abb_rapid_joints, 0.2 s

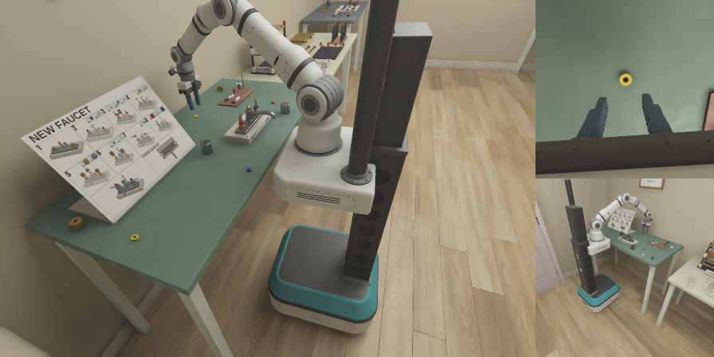R joints 20 49 75 0 56 -16, 675 -225 928, 0 0 -100, -7 -100 0, 43. Torso joints 527. Base. Camera -61 795 1457, 29 -71 -64, -95 -31 -8
MoveAbsJ [20.1,49.3,75.2,0.0,55.6,-15.9], vmax, fine, tool0;
g_MoveTo 43.4;
Set_torso [527.5];
Set_base [0.0,0.0,0.0];

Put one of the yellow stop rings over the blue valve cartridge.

MoveAbsJ [20.0,52.9,72.6,0.1,54.1,-15.9], vmax, fine, tool0;
Set_base [0.1,0.0,0.0];
